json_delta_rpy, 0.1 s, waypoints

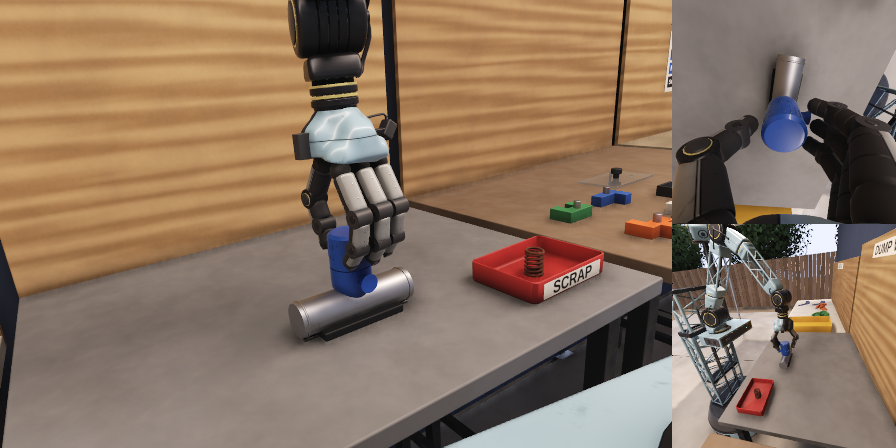R 587 -11 117, -3 0 -100, -96 -28 3, 71, tips 0 -48 176, 30 39 178, 0 47 178, -30 39 178. Camera 28 210 329, 90 -33 -30, -37 -93 -9

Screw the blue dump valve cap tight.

{"arm": {"position": {"x": -0.3, "y": -0.1, "z": 0.1}, "rotation": {"roll": 0.8, "pitch": -0.2, "yaw": 33.1}, "grip": 0.45, "thumb": {"thumb_x": 0.0, "thumb_y": 0.9, "thumb_z": 0.0}, "index": {"index_x": 0.0, "index_y": 4.0, "index_z": 0.4}, "middle": {"middle_x": 0.0, "middle_y": -1.2, "middle_z": 0.0}, "ring": {"ring_x": 0.0, "ring_y": 4.0, "ring_z": -0.2}}}
